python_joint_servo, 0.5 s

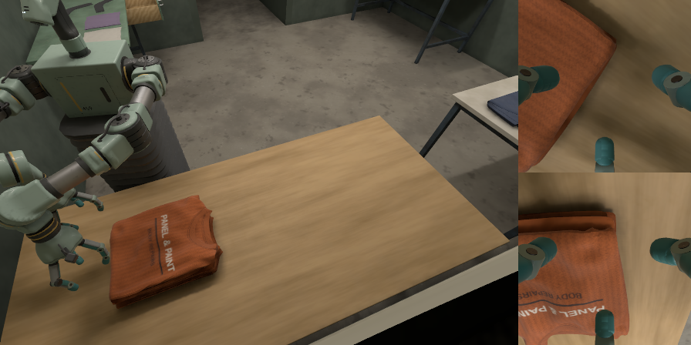R joints 91 16 -84 91 -120 106 63, 498 9 202, -1 16 -99, -93 36 7, 81, tips 0 -50 147, 42 24 147, -42 24 147. L joints 97 6 -96 54 -130 102 6, 681 74 208, 27 13 -95, 95 -20 24, 81, tips 0 50 147, 41 -24 147, -41 -24 147. Torso joints 369. Base. Camera 937 537 893, -61 4 -79, 10 99 -2
right.servo_j([1.589, 0.278, -1.462, 1.594, -2.093, 1.857, 1.100])
right.gripper.move(0.081)
right.move_thumb(0.000, -0.050, 0.147)
right.move_index(0.042, 0.024, 0.147)
right.move_middle(-0.042, 0.024, 0.147)
left.servo_j([1.686, 0.111, -1.678, 0.945, -2.268, 1.778, 0.107])
left.gripper.move(0.081)
left.move_thumb(0.000, 0.050, 0.147)
left.move_index(0.041, -0.024, 0.147)
left.move_middle(-0.041, -0.024, 0.147)
torso.move(0.369)
base.move(0.000, 0.000, 0.000)

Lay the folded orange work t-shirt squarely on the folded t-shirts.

right.servo_j([1.641, 0.264, -1.425, 1.680, -2.100, 1.979, 1.418])
right.gripper.move(0.142)
right.move_thumb(0.000, -0.082, 0.147)
right.move_index(0.071, 0.040, 0.147)
right.move_middle(-0.071, 0.040, 0.147)
left.servo_j([1.771, 0.287, -1.658, 1.148, -2.258, 1.927, 0.244])
left.gripper.move(0.142)
left.move_thumb(0.000, 0.082, 0.147)
left.move_index(0.070, -0.040, 0.147)
left.move_middle(-0.070, -0.041, 0.147)
